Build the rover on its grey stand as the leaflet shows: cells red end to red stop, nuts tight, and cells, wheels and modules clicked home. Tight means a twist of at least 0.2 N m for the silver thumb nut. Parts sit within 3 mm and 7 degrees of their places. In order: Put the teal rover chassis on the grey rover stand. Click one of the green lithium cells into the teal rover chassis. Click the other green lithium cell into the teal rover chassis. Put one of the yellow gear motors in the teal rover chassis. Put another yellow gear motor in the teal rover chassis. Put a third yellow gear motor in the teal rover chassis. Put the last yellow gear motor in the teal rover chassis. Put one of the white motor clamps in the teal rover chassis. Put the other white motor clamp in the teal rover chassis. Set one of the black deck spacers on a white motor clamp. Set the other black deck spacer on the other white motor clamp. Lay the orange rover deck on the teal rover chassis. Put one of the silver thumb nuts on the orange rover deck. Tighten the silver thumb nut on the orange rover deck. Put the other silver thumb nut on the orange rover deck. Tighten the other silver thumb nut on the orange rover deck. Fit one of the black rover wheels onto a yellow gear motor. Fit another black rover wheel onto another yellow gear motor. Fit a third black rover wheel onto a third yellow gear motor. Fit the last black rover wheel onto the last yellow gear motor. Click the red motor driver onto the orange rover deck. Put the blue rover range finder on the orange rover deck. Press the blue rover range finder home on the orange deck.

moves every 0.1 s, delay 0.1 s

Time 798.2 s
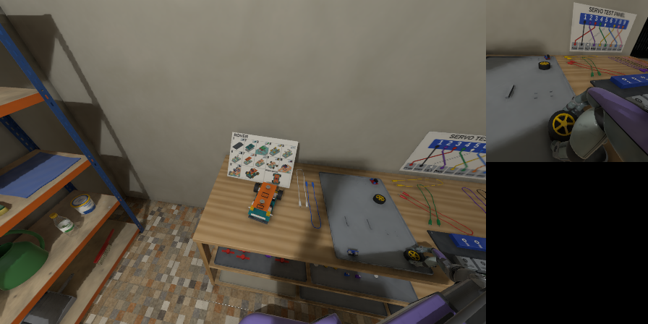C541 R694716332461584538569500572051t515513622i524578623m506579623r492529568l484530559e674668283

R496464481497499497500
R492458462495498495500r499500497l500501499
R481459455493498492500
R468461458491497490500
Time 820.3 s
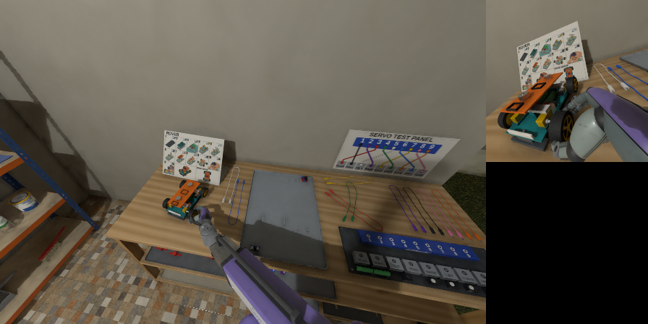C541 R435710383423556531537500593051t515513622i523578623m507580623r492528564l483531557e480674324

R501499500
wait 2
R501499500
R501498502
R500497504
R500496505
R499497504
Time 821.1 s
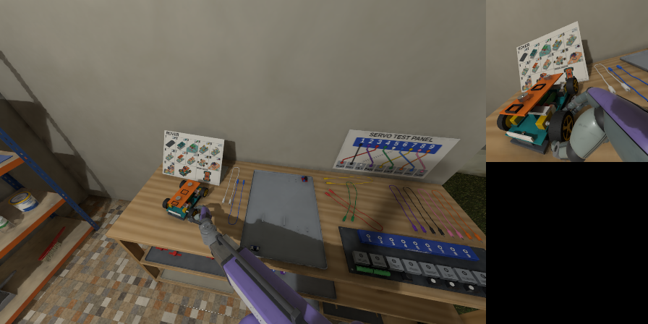C541 R435709385423556531537500593051t515513622i523578623m507580623r492528564l483531557e480673325

R497498502
R496499501
R497499501
R498499501
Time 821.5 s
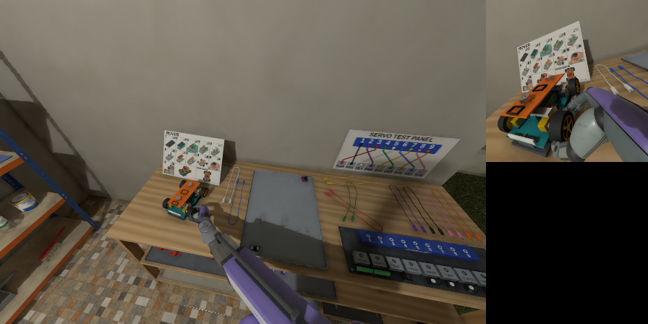C541 R434709386423556531537500593051t515513622i523578623m507580623r492528564l483531557e479673326

R498498501
R497498501
R497499501
R497499501
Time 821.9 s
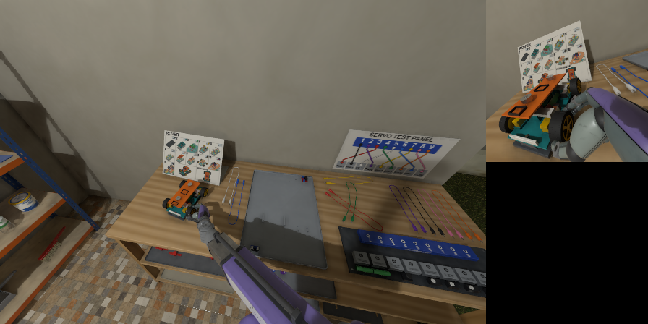C541 R432709386423556531537500593051t515513622i523578623m507580623r492528564l483531557e477673327

R497499501
R501499500
hold
hold
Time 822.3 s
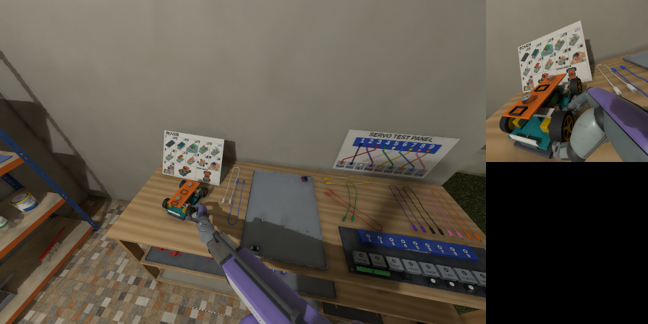C541 R432709386423556531537500593051t514513622i523578623m507580623r492528564l483531557e477673327

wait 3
Rt504527493m500484496
R501499499
R503499499
R503499498500501500500
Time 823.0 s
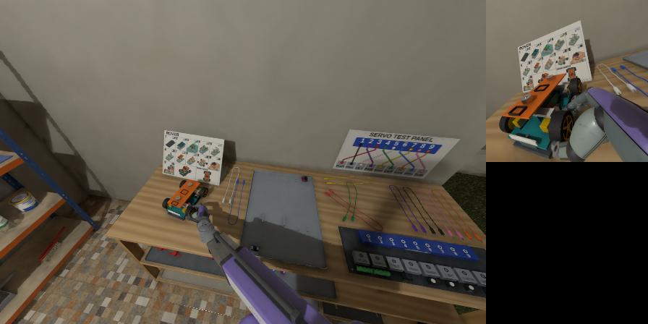C541 R432709386423556531537500593051t516513622i523578623m507579623r492528564l483531557e478673327

R502499498500502500500
R500499498
R498499500500501500500
R498499501
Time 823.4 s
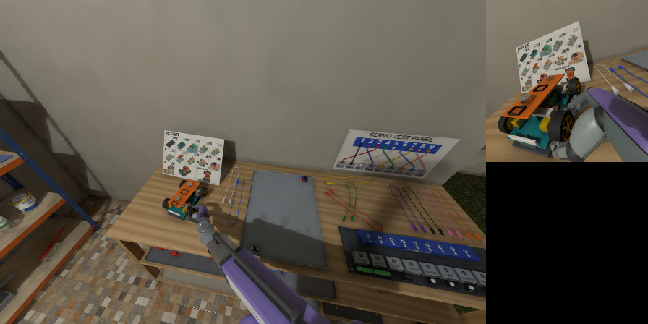C541 R432709386423556532539500592051t516513622i523578623m507579623r492528564l483531557e477673326

R498499501
R497499501
R496499501t501527493i499484498
R501499499
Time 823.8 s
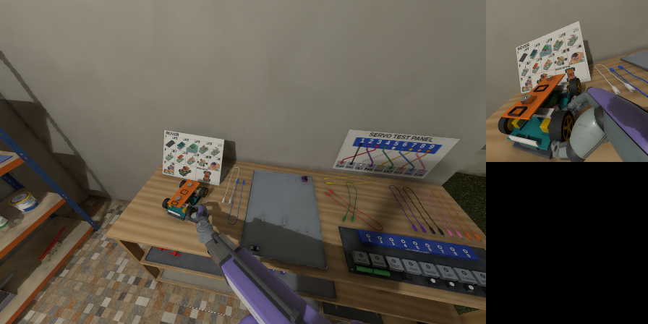C541 R432708386424556532539500592051t514513622i523578623m507580623r492528564l483531557e476673326

hold
hold
hold
hold
hold
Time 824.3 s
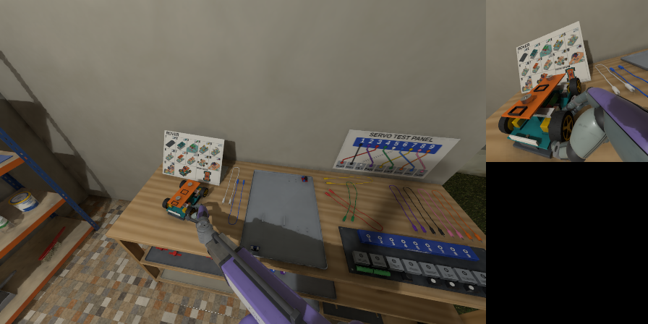C541 R432709386424556532539500592051t515513622i524578623m507580623r492528564l483531557e477673326

hold
R502499499
R503499498
R503499498
R501498498t503527493
R500498499
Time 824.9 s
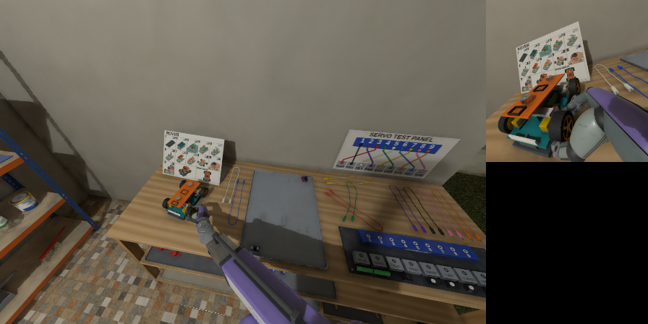C541 R433708385424556532539500592051t515513622i524578623m507580623r492528564l483531557e477673325

R499499500
R498499501
R497499501500499501500
R497499501
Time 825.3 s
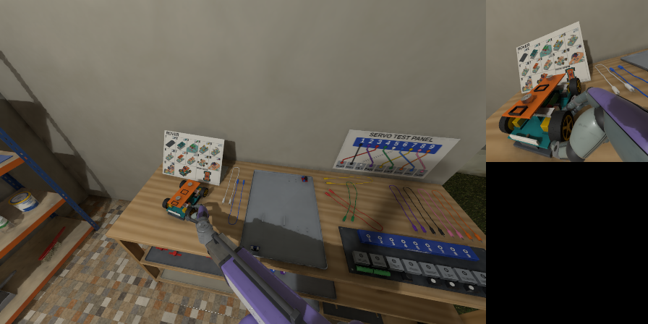C541 R432708386423556532538500592051t515513622i524578623m507579623r492528564l483531557e476673326

R497499501
R497498501
R497498501
R497499501
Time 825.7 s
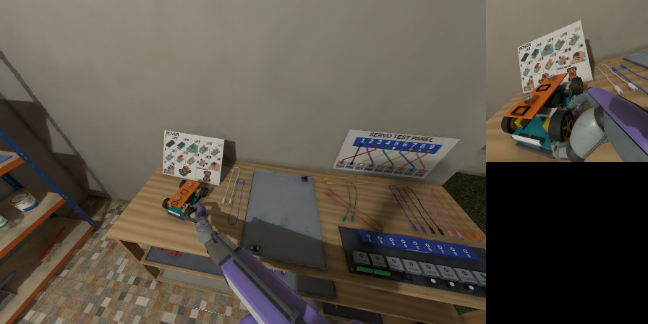C541 R430708386423555532538500592051t515513622i524578623m507579623r492528564l483531557e475673327

R497499501
hold
hold
R501499500
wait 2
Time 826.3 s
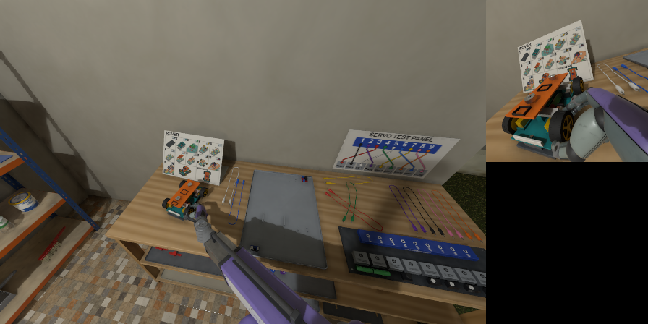C541 R429708387423555532538500593051t515513622i524578623m507580623r492528564l483531557e475673327

Rt504528493
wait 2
Rt502516497i499491499m500491498r500500499
Rt500502500i500499500m500499500r500500499
Rt500499500i500501500m500501500r499500500
Rr499500500
Rt500499500i500501500m500501500r500500499
R501499499i500501500m500501500r500500499
Rt500496500i500504500m500504500
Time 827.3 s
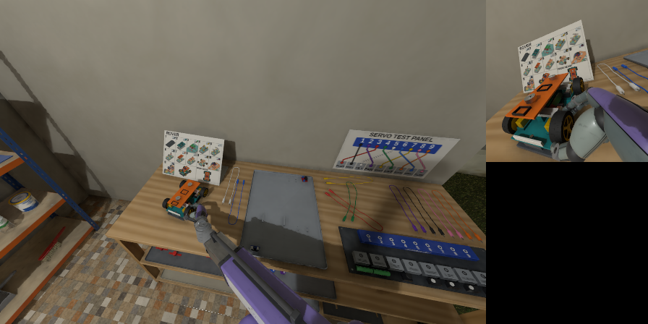C541 R430708387423555532538500593056t515510623i524580623m507582623r492528565l483531557e475673327

Rt500494499i500508500m500507500r500500504l500500506
Rt500493499i500510499m500508499r499502509l500500505
Rt500496500m499506500l500501509
Rt500499500r500501505l500501506
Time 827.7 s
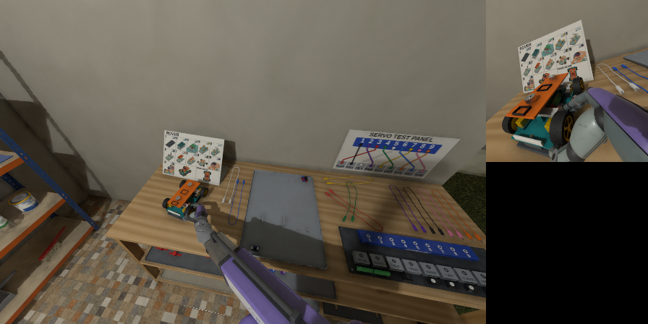C541 R430708387423555532538500593072t515503622i524590622m507590623r491530572l483531563e475673327

Rr500501504l499501505
Rr500501503
Rr500501503l500501502
R504496498l500501504
R511491495
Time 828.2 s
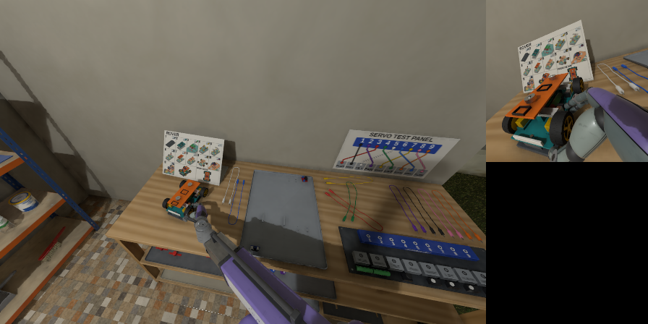C541 R430708386423555532538500592073t515504622i524591622m506592623r492531578l482532569e475673327

R516488494
R515489494
R509493496
R505496498
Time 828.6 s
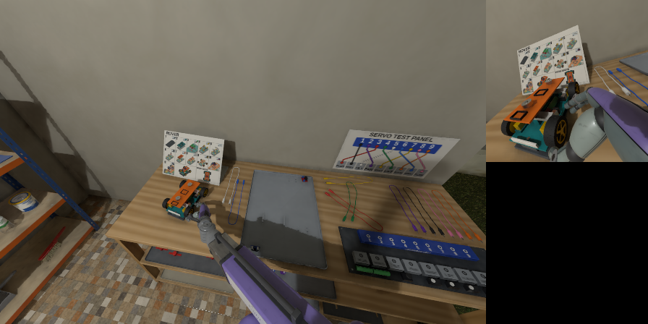C541 R435704384423555532538500592073t515504622i524591622m506592623r492531578l482533571e480670324

hold
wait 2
Ri499500500m500499500
Rt501497501i498503500m499490499
Rt500493500i495507498m499470491
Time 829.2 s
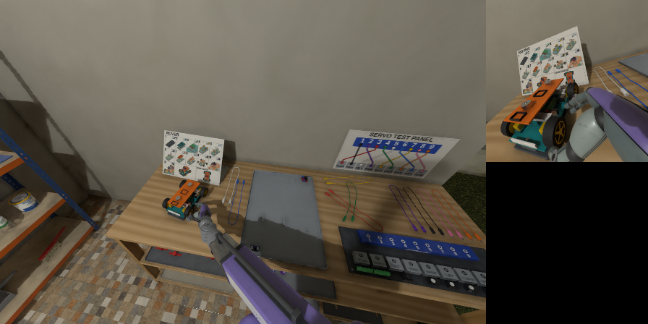C541 R435704384423555532538500592073t515503622i523592622m506589623r492531578l482533571e480669324

Rt500489500i494510497m499457478
Rt500490500i494508497m501460472
Ri498505498m500478479
Ri498502499m500489485
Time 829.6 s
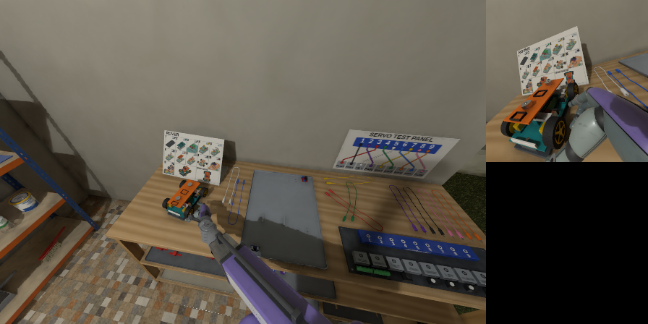C541 R435704384423555532538500592065t515491622i517602619m505541596r492531578l482533571e480669324

Rm501496491
hold
R502495500499500499500t500503500i499498501
R506485502499499497500t500506500i500495502
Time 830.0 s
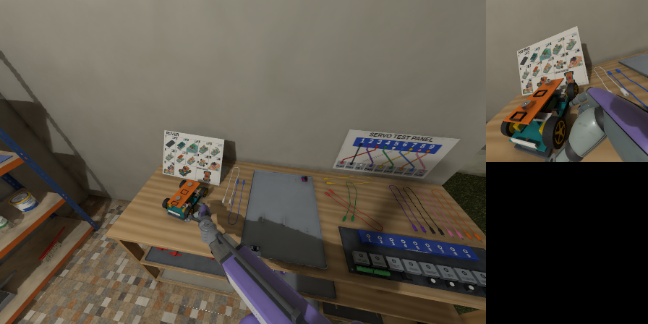C541 R436704384423556531538500592064t515491622i516603619m506537587r492531578l482533571e480669324

R516478507498498495500t500509499i500492502
R533477514498497492500t500510499i500490502
R548482521497497491500t500510500i500491502
R557488525497496490500t500510500
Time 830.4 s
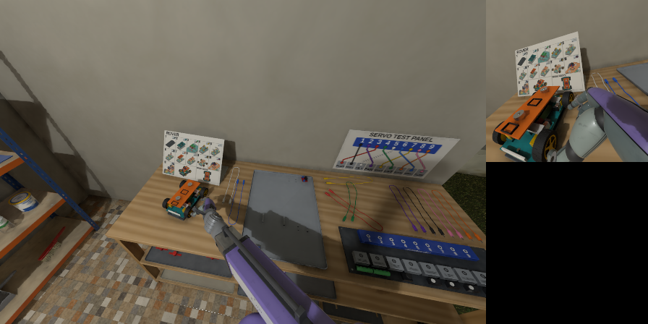C541 R447696389428564527535500594046t515503622i515591622m506537587r492531578l482533571e490659329

R561492527497496490500t500509500i500495501
R562496526498496490500t500501500i500494501
R562497526498496490500t500499500i500498500
R561499526498496490500t500499500i500497500
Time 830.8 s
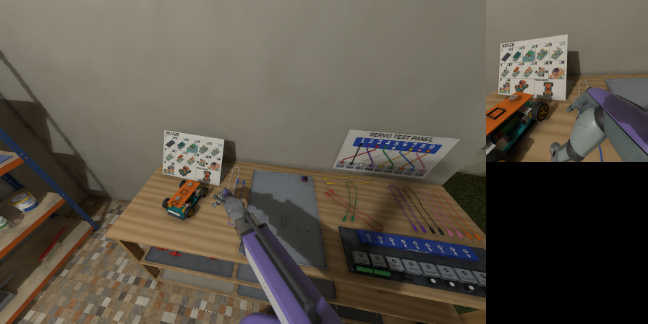C541 R472694400436574521530499595038t515508622i516585623m506537587r492531578l482533571e508653340

R562499527498497490500t500501500
R561499527499497490500t500503500
R561499526499497490500
R561499526499497490500i499500500
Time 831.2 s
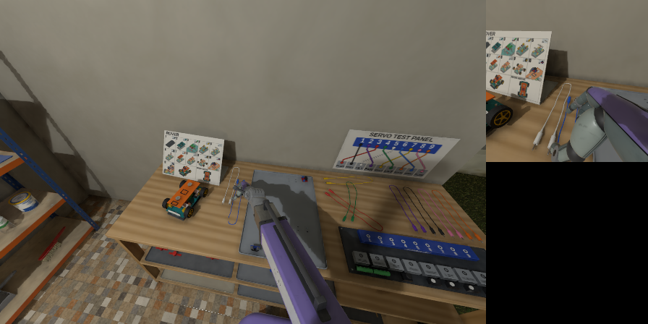C541 R497695411445582516525498597035t515511622i516584623m506537587r492531578l482533571e525650351

R562499526499497490500
R562499526499497489500
R562500526499497490500
R562499526499497490500
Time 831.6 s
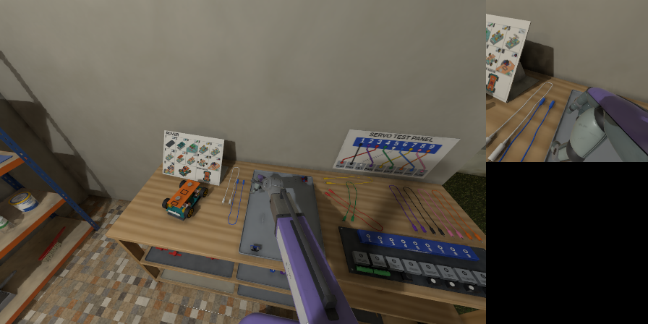C541 R522695421457589512520496598034t515512622i515584623m506537587r492531578l482533571e543648363

R561499526499497490500
R560499525499497490500
R561500526499497490500
R562499526500497490500
